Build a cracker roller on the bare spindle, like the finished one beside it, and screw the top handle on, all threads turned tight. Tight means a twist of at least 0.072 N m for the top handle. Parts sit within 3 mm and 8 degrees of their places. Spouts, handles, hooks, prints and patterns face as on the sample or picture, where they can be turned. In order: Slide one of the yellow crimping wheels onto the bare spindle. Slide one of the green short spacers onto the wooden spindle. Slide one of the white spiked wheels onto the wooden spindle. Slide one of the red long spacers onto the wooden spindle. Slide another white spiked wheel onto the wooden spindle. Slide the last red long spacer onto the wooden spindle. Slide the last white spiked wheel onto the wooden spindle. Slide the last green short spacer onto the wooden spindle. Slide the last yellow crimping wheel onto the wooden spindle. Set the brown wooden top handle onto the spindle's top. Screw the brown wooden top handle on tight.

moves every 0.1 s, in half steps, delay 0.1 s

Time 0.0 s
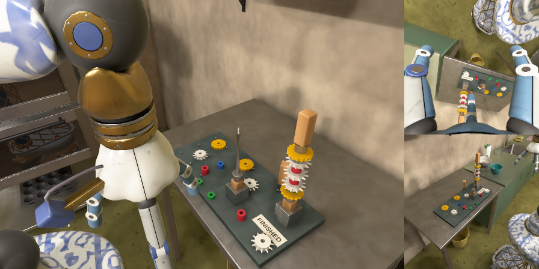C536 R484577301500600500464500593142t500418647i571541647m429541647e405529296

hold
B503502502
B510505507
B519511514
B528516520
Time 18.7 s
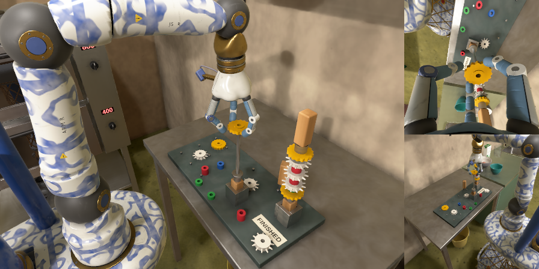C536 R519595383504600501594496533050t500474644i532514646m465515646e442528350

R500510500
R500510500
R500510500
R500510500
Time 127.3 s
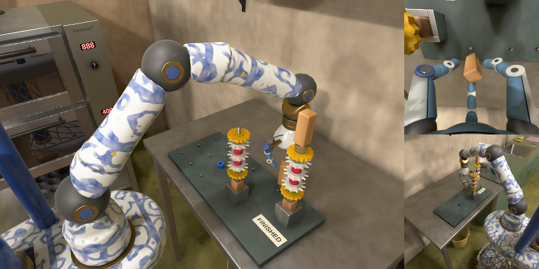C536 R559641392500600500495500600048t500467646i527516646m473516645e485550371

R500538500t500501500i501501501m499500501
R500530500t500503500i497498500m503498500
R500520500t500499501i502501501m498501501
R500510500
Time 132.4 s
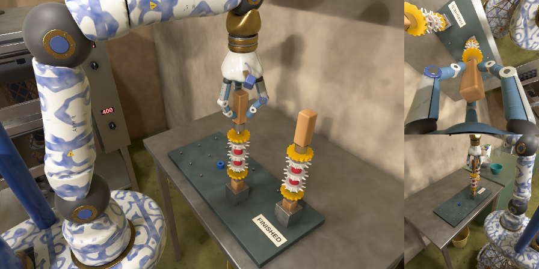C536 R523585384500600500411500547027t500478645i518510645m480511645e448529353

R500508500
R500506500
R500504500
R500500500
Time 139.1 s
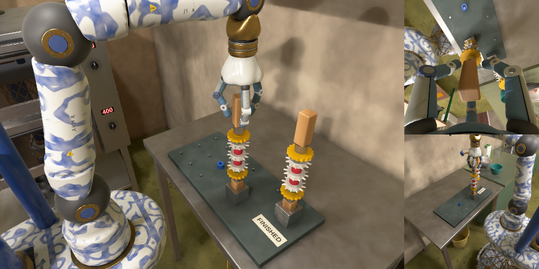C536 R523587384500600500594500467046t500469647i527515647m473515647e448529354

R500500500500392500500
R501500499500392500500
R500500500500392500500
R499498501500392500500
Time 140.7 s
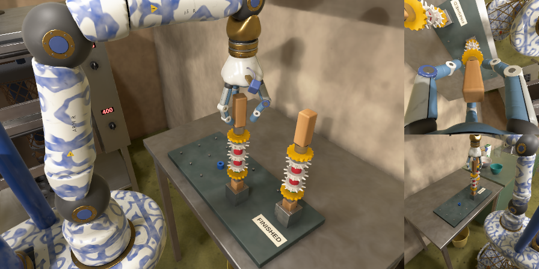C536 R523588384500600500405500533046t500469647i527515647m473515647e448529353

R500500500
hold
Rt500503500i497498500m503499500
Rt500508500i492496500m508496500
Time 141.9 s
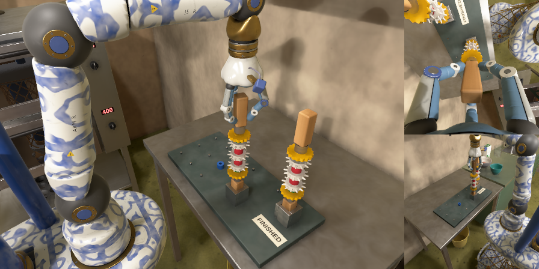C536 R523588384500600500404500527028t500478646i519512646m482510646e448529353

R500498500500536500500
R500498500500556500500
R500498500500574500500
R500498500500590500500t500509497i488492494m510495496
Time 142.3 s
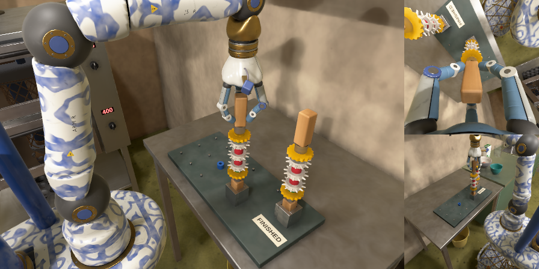C536 R523588384500600500418500557028t500477646i519511646m482510646e448529353

R500498500500602500500t500510496i486491493m512494494
R500498500500608500500t500511495i485490492m513493493
R500498500499610501500
R500498500499610501500m513493494
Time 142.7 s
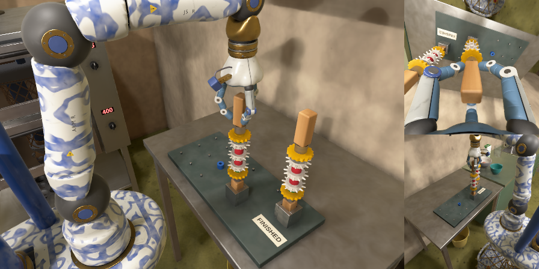C536 R523588384500600500481500598027t500478645i519511646m482510645e448529353

R500498500500608500500i485489492
R499498499500608500500
R499498499500608500500
R500498500500608500500
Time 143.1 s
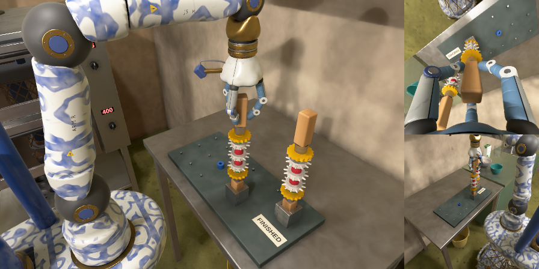C536 R523588384500600500559500581027t500478645i520511646m482510645e448529354

R500498500500610500500
R500498500500610500500
R500498500500608500500
R500498500500608500500
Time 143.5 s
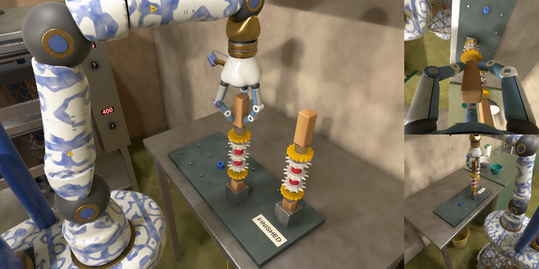C536 R523588384500600500599500512027t500478645i520511646m482510645e448529354

R500498500500610500500
R501498499500610500500
R499498499500608500500
R499498499500608500500
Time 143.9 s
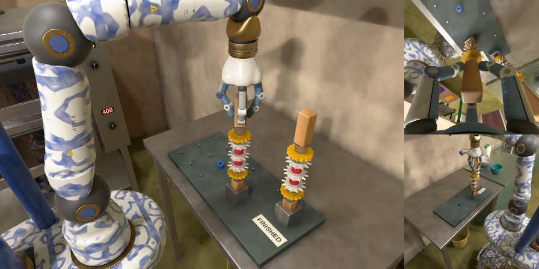C536 R523588384500600500576500435027t500478645i520511646m482510645e448529354

R500498500500608500500
R500498500500610500500m511493494
R500498500500610500500
R500498500500608500500
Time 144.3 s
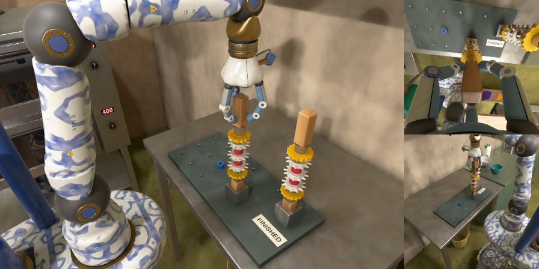C536 R523588384500600500504500400027t500478645i520511646m482510645e448529354

R500498500500604500500
R500498500500590500500
R499498499500572500500
R499498499500540500500
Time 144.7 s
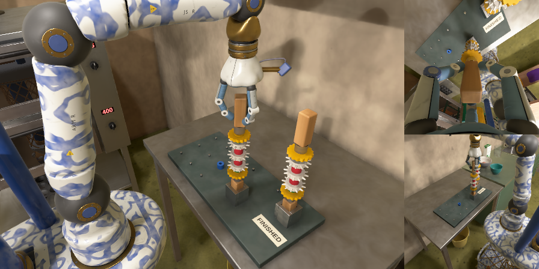C536 R523588384500600500437500423027t500477645i520511646m482510645e448529354

hold
R500498500500502500500t500510496i487490493m509494496
Rt500508497i490492494m506496497
hold
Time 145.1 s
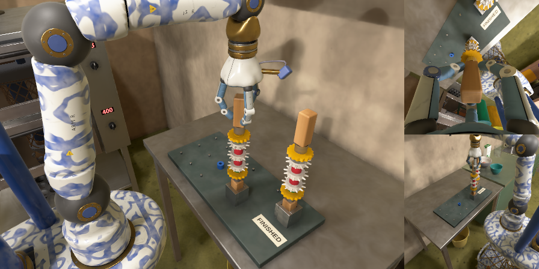C536 R523588384500600500428500431028t500477646i520511646m482510646e447529354

hold
Ri489492495
R500496500
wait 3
Rt500504499i495496498m503498499
Rt500501500i499500500m501500500
Rt500499500i501500500m499500500
Rt500499500i501501500m499501500
Rt500498499i502501499m498501499
Rt500497499i502501499m497501499
Rt500495500i505502500m494504500
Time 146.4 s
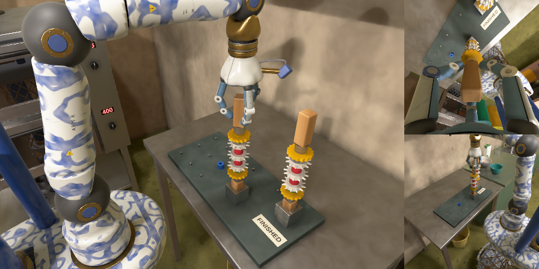C536 R523588384500600500428500431033t500475646i522513647m480511646e447529354

Ri504502500
Rt500497501m496503501
hold
R500500500500490500500i501501500
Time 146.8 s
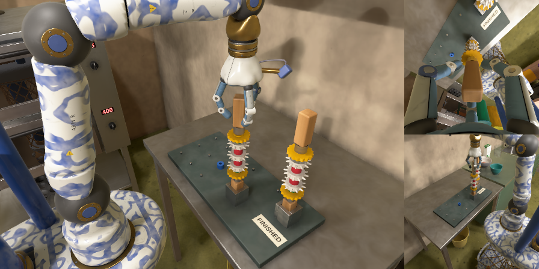C536 R523588384500600500428500431043t500470646i526515646m475515646e447529354

R500500500500472500500
R500500500500454500500
R500498500500436500500
R500498500500418500500
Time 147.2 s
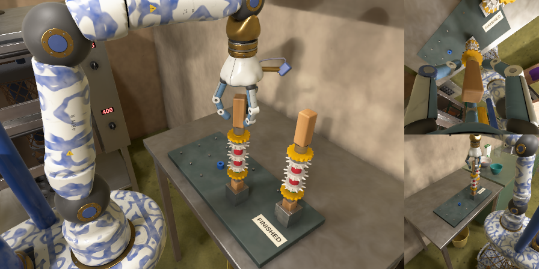C536 R523588384500600500443500418045t500469647i527515646m474515646e447529354

R500500500500402500500
R500500500500394500500
R501500499501392499500
R501500499501392499500
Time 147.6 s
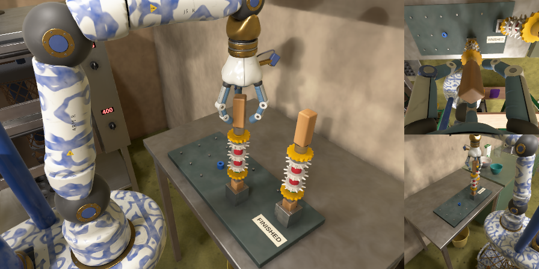C536 R523587384500600500510500400045t500469647i527515646m474515646e448529354

R499500499500392500500
R500500500500392500500
R500500500500390500500
R500498500500390500500
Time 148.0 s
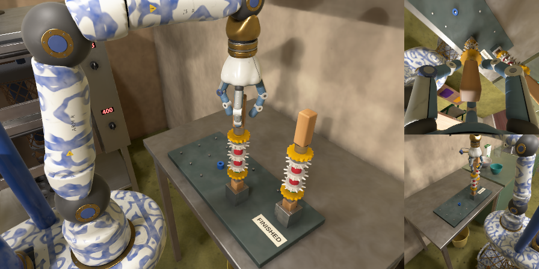C536 R523588384500600500579500439045t500469647i527515646m474515646e448529354

R500498500500392500500
R500500500500392500500
R500500500500392500500
R500500500500392500500
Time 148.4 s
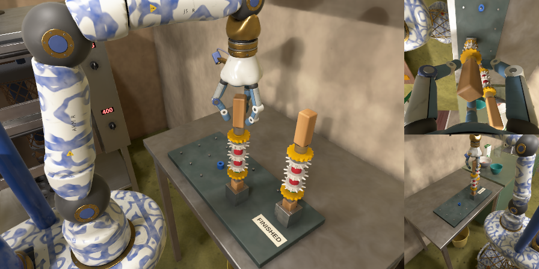C536 R523587384500600500599500517045t500469647i527515646m474515646e448529354

R500500500500392500500
R500500500500392500500
R500500500500390500500
R500500500500390500500
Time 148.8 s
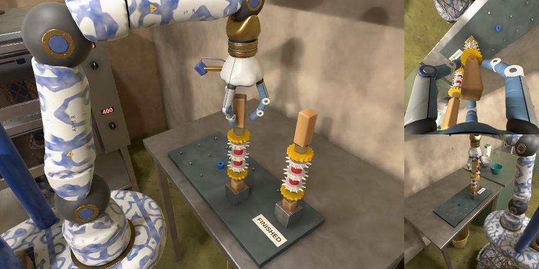C536 R523588384500600500555500584045t500469647i527515646m474515646e448529354

R500500500500392500500
R500498500500392500500
R500498500501392499500
R500500500501392499500
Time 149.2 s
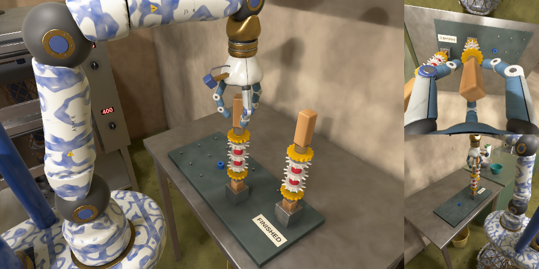C536 R523587384500600500476500597045t500469647i527515646m474515646e448529353

R500500500500390500500
R500500500500400500500
R500500500500418500500
R500500500500446500500
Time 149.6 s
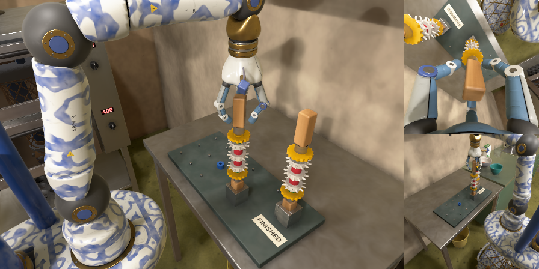C536 R523588384500600500414500550045t500469647i527515646m474515646e448529353

R500500500500476500500
hold
hold
Rt500503500i498499500m502499500
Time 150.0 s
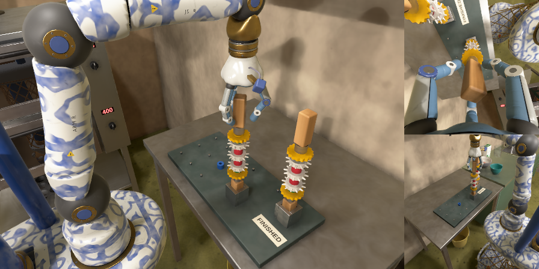C536 R523588384500600500404500527045t500469647i527515646m474515646e448529353

Rt500508500i493496500m507496500
Rt500512500i490495500m510494500
Rt500512500i490494500m510494500
Rt500505500i495498500m506497500
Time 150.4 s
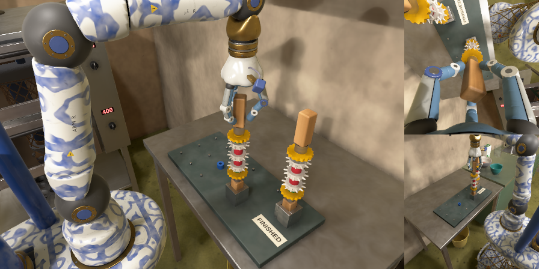C536 R523588384500600500404500528029t500479647i521512647m480511647e448529353

Rt500502499i496498498m504498498
Rt500506496i489495494m510495494
Rt500512494i483491491m516491491
R500500500500502500500t500513494i482491491m518491491
R500498500500518500500
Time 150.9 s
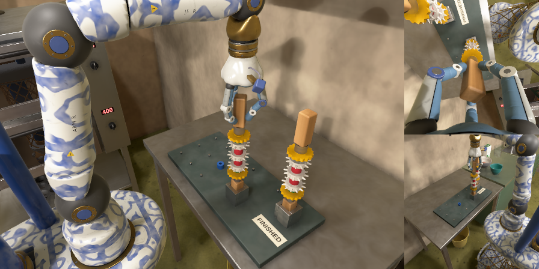C536 R523588384500600500404500528026t500481646i520511646m481510646e448529353

R500498500500536500500
R500498500500556500500
R500498500500574500500
R500498500500590500500
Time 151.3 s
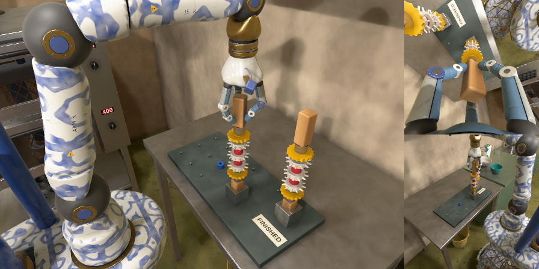C536 R523588384500600500414500552025t500482646i520511646m481510646e448529353

R500498500500602500500
R499498499499608501500
R500498500499608501500
R500498500500608500500
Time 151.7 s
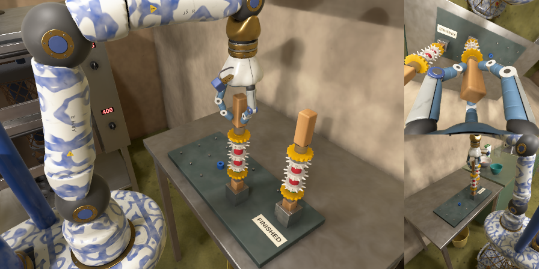C536 R523588384500600500472500596025t500482646i520511646m481510646e448529353

R500498500500608500500
R500498500500608500500
R500498500500608500500
R500498500500610500500
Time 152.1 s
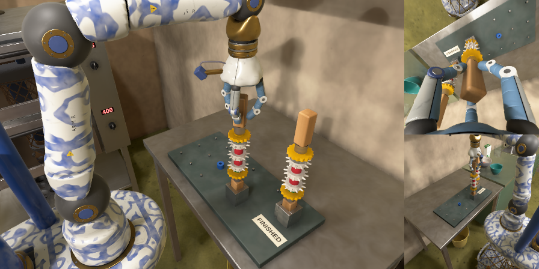C536 R523588384500600500550500586025t500482646i520511646m481510646e448529354

R500498500500610500500
R500498500500608500500
R499498499501608501500
R499500499501608501500t500511495i482492491m518492491
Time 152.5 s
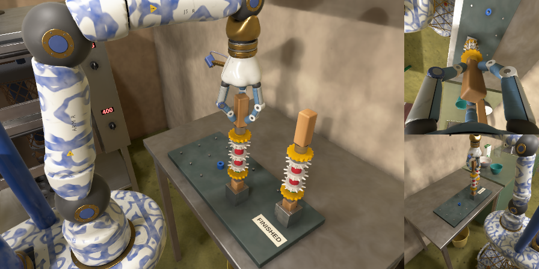C536 R523588384500600500598500522025t500482646i520511646m481510646e448529354

R500500500500608500500
R500498500500608500500
R500498500500610500500
R500500500500610500500
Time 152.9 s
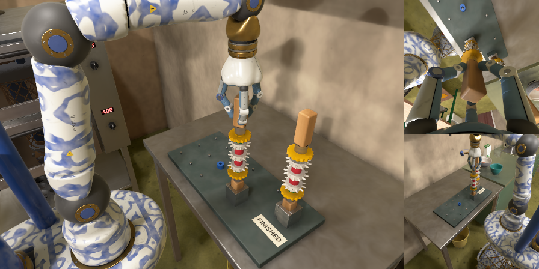C536 R523588384500600500583500444025t500482646i520511646m481510646e448529354

R500500500500608500500
R500498500500608500500
R501498499500608500500
R501500499500608500500
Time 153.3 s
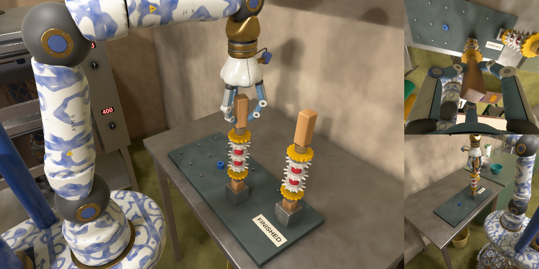C536 R523588384500600500514500401025t500482646i520511646m481510646e447529354

R500500500500606500500i481493491
R500498500500592500500
R500498500500570500500
R500498500500540500500
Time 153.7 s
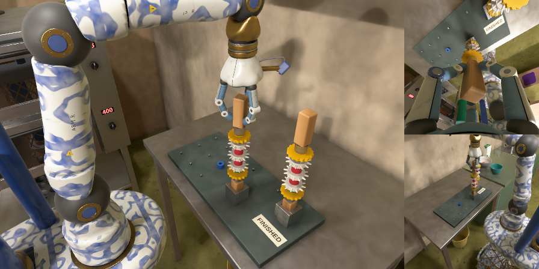C536 R523588384500600500442500419025t500482646i520511646m481510646e447529354

hold
hold
hold
Rt500506497i490496496m510496496
Rt500499500i500499500m501500500
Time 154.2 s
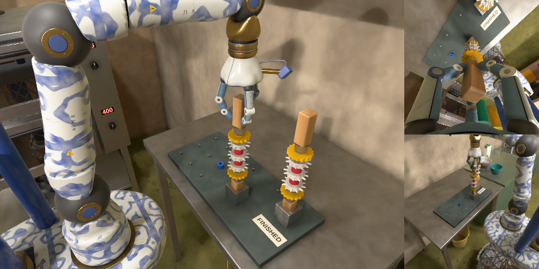C536 R523588384500600500428500430027t500481646i520511647m480511647e447529354

Ri501500500m499500500
Rt500499500i501501500m499501500
Rt500498500i501501500m499501500
Rt500497500i502502500m498501500
Rt500490500i507504499m493505499
Rt500491500i505503499
Ri503502500m496503500
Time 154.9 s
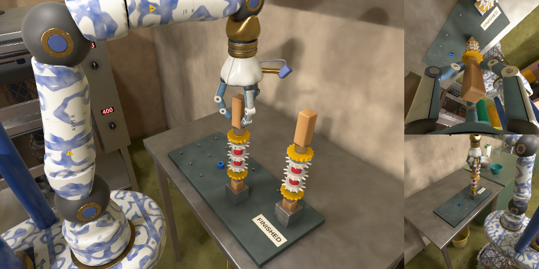C536 R523588384500600500428500430036t500476646i524514647m476513647e447529354

Rt500497500m499501500
R500500500500490500500
R500500500500474500500
R499500499500454500500
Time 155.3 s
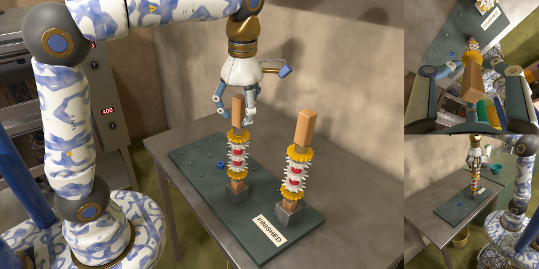C536 R523588384500600500431500428046t500469646i527516647m473516646e447529354

R499500499500434500500
R500500500500418500500
R500500500500404500500
R500500500500394500500
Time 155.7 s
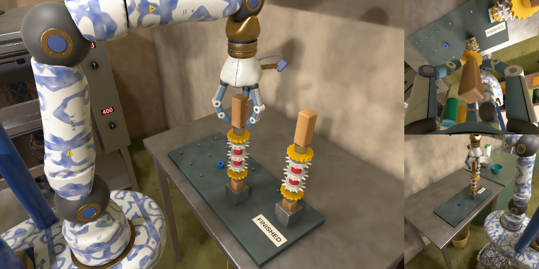C536 R523588384500600500471500404046t500469646i527516647m473516646e447529354

R500498500500392500500
R500500500500392500500
R500500500500392500500
R500500500500392500500
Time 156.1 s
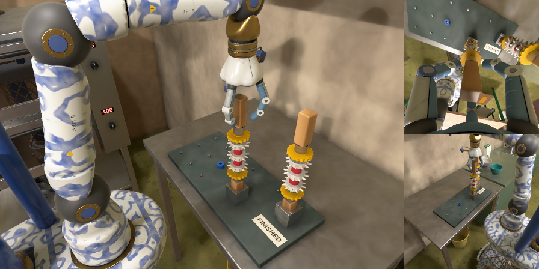C536 R523588384500600500549500413046t500469646i527516647m473516646e448529354

R500500500500390500500
R500500500501390501500
R500498500501392501500
R501498499501392499500
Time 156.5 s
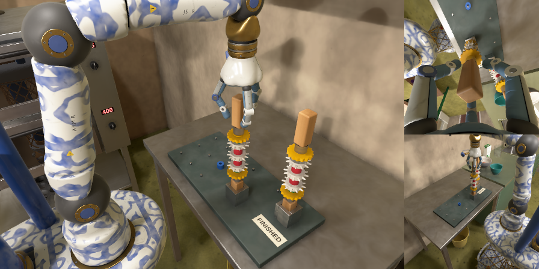C536 R523588384500600500597500477046t500469646i527516647m473516646e448529354

R500500500501392499500
R500500500500392500500
R500500500500392500500
R500500500500390500500
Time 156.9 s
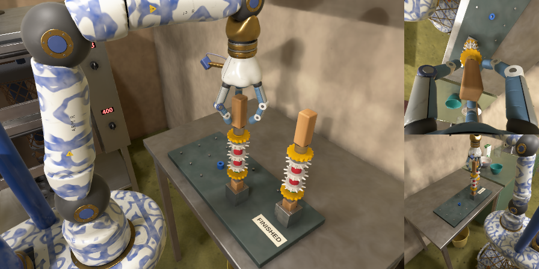C536 R523588384500600500583500555046t500469646i527516647m473516646e448529354

R500500500500390500500
R500500500500392500500
R500500500501392499500
R500500500501392499500
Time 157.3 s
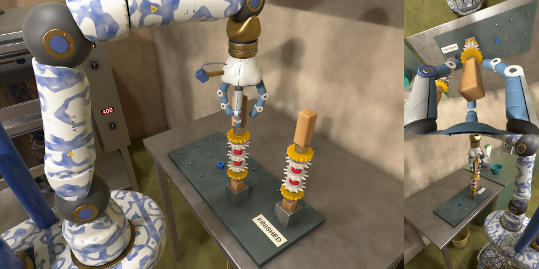C536 R523588384499600500516500599046t500469646i527516647m473516646e448529354

R500498500499392499500
R500498500499392499500
R500500500500392500500
R500500500500400500500
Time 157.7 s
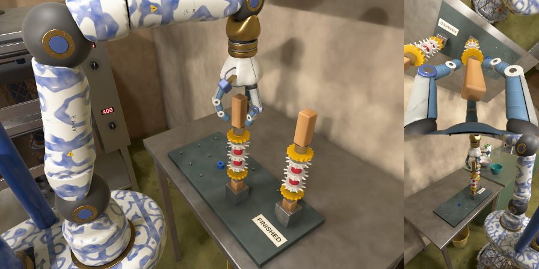C536 R523588384500600500439500579046t500469646i527516647m473516646e448529353

R500500500500418500500
R500500500501444499500
hold
R500500500500494500500
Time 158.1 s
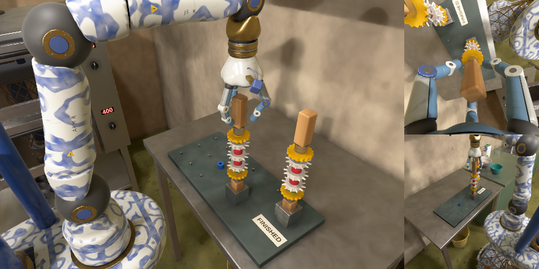C536 R523588384500600500404500529046t500469646i527516647m473516646e448529353

hold
hold
Rt500505500i495497500m504498500
Rt500511500i490494500m509495500
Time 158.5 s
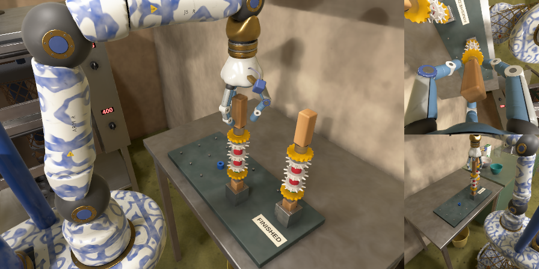C536 R523588384500600500404500527046t500469646i527516647m473516646e448529353

Rt500512500i490494500m510494500
Rt500512500i489494500m510494500
Rt500501499i497498498m503498498
Rt500506496i491495494m509494494
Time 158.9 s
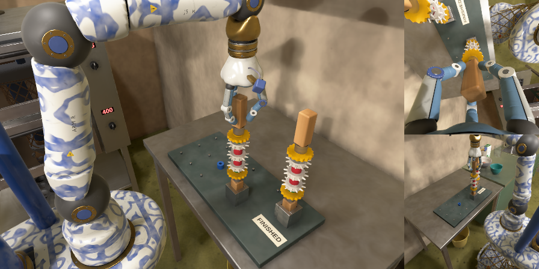C536 R523588384500600500404500527029t500479648i519511648m479513648e448529353

Rt500511494i485491491m515490491
Rt500508496i490494495m511493495
R499498499500510500500
R500498500500528500500
